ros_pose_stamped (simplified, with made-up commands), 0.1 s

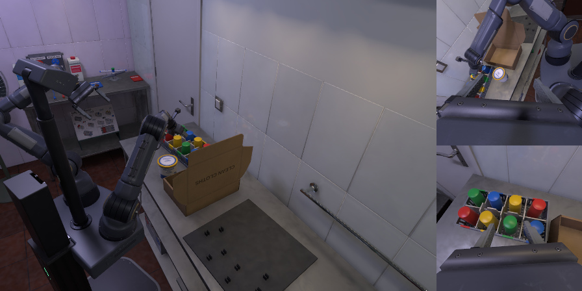R 649 31 1113, 66 6 -74, 10 -100 0, 64. L 257 176 1370, 32 -68 -66, -92 -5 -40, 110. Base. Camera -342 -935 1982, 68 47 -57, 60 -80 6
right_pose: {position: {x: 0.6494, y: 0.0309, z: 1.1128}, orientation: {x: -0.933, y: -0.045, z: -0.357, w: 0.018}}
right_gripper: {position: 0.0636}
left_pose: {position: {x: 0.2566, y: 0.1760, z: 1.3698}, orientation: {x: 0.605, y: -0.680, z: 0.397, w: 0.119}}
left_gripper: {position: 0.1100}
base: {forward: 0.0000, left: 0.0000, turn_left: 0.000}

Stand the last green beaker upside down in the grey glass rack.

finished: true
